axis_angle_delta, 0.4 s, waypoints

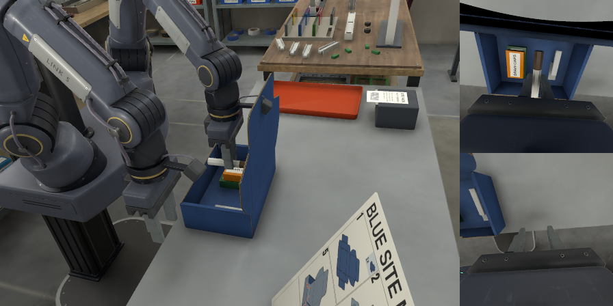R 391 -294 143, 0 0 -100, 0 -100 0, 44. L 439 -54 119, 0 0 -100, 1 -100 0, 15. Base. Camera 689 -698 618, -30 77 -57, 95 30 -9

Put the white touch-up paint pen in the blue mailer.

right position: 0.0 0.0 0.0; rotation: 0.09 0.40 0.91 0.4
left position: 0.1 -0.9 -7.6; rotation: -0.67 0.02 -0.74 0.5; gripper: 1.0
base: 0.0 0.0 0.0
